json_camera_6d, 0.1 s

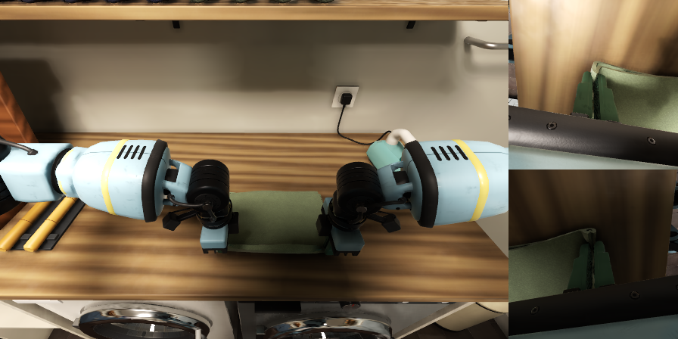R 178 185 512, 0 73 68, 0 68 -73, 5. L -77 181 513, 0 73 68, -1 -68 73, 5. Base. Head 0 42. Camera 503, 0 -74 -67
{"right": {"position": [0.178, 0.185, 0.512], "rotation": [1.000, -0.002, 0.003, 0.003, 0.681, -0.732], "gripper": 0.005}, "left": {"position": [-0.077, 0.181, 0.513], "rotation": [-1.000, 0.010, -0.009, -0.013, -0.683, 0.730], "gripper": 0.005}, "base": [0.000, 0.000, 0.000], "head": [0.000, 0.733]}

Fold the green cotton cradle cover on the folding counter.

{"right": {"position": [0.179, 0.207, 0.506], "rotation": [1.000, -0.001, 0.003, 0.003, 0.666, -0.746], "gripper": 0.000}, "left": {"position": [-0.077, 0.202, 0.508], "rotation": [-1.000, 0.010, -0.009, -0.014, -0.673, 0.740], "gripper": 0.000}, "base": [0.000, 0.000, 0.000], "head": [0.000, 0.732]}
